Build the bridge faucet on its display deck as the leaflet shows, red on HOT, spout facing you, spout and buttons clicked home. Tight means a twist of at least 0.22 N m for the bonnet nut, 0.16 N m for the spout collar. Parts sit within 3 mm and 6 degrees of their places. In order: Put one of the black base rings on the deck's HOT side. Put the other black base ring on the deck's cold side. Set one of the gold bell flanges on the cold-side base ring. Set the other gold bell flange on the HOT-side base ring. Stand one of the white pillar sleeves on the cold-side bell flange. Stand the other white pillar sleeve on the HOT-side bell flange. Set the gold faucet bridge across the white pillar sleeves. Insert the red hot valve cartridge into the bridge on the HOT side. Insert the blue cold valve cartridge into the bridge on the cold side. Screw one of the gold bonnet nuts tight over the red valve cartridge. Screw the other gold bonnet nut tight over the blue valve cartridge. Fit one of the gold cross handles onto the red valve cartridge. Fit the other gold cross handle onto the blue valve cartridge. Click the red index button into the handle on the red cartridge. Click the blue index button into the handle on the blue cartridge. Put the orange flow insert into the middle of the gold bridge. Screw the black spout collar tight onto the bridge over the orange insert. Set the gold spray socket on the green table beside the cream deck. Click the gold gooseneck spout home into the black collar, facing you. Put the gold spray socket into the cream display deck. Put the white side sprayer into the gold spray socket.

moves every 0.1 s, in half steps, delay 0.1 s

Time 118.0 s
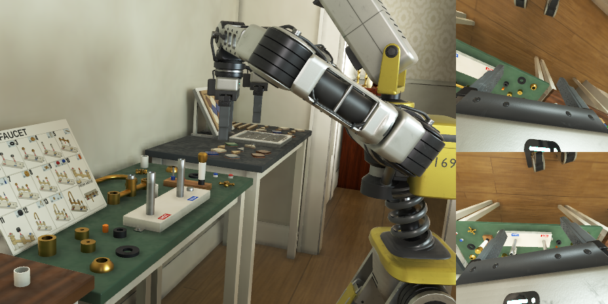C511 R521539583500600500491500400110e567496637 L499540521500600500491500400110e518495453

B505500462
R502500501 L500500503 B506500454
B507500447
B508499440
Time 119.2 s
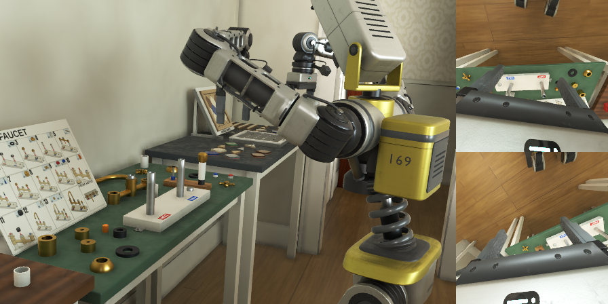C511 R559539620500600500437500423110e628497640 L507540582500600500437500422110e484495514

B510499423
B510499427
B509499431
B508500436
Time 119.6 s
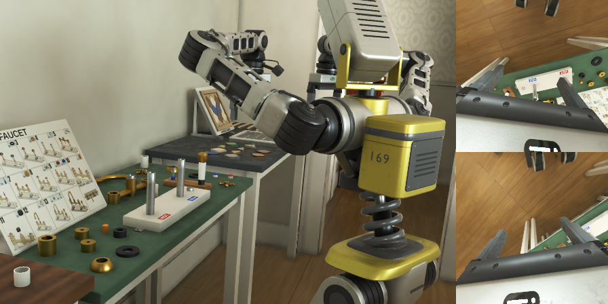C511 R579539628500600500421500439110e650497631 L519540602500600500421500438110e482495541

B507500442
B507500450
L498500499 B506500458
R497500500 B505500467
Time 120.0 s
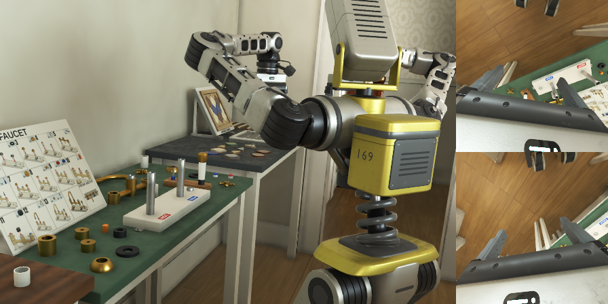C511 R593539630500600500412500452110e664497623 L530540614500600500413500451110e483495560

B503500475
L498500499 B502500485
hold
B503500505
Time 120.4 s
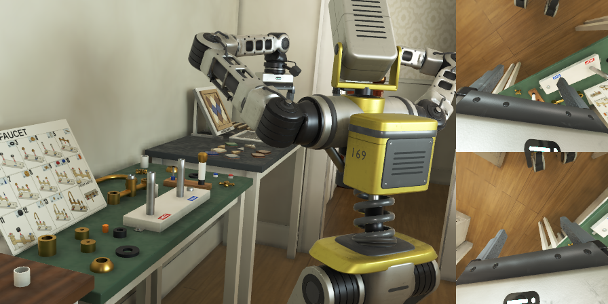C511 R597539630500600500410500456110e668496619 L534540618500600500410500456110e484495566

B509500516
B517500529
R495502503 L496502502 B524501540
B529501550
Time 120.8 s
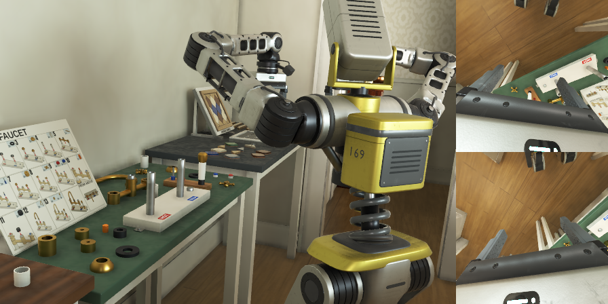C511 R586539637500600500414500449110e657496632 L524540619500600500414500449110e479495563

B534502558
B538502565
L497500500 B541503571
B543503576
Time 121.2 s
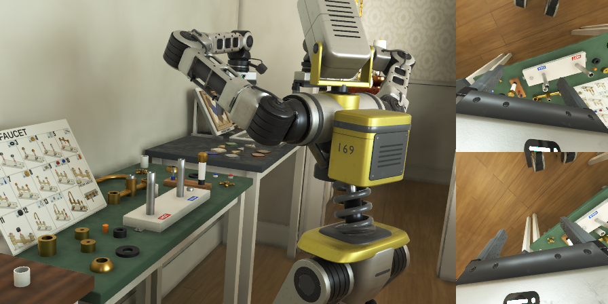C511 R557539649500600500425500434110e628496657 L499540619500600500425500433110e466495556

B545503578
B545503578
B544503576
B542503573
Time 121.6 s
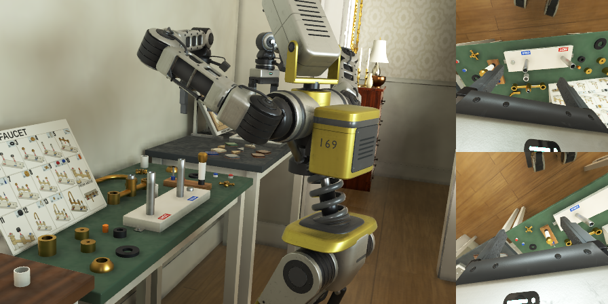C511 R520539656500600500443500418110e586496680 L470540613500600500443500418110e453495544

B539503568
B535502562
B531502553
B525501544
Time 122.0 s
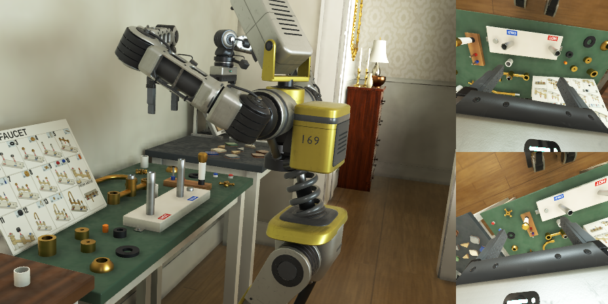C511 R489539655500600500459500409110e550496691 L448540604500600500460500409110e444495532

B519501533
R503498500 B512500521
L503498503 B506500510
R503500503
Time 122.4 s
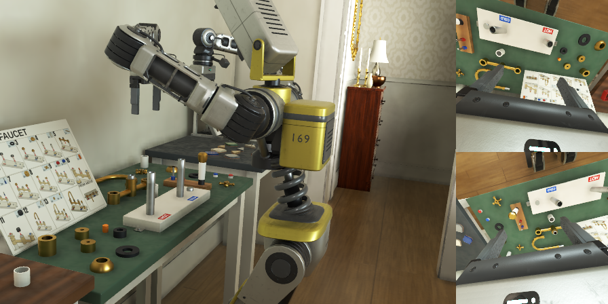C511 R477539653500600500466500406110e535496694 L440540599500600500466500406110e442495527

hold
hold
hold
hold
L499500502
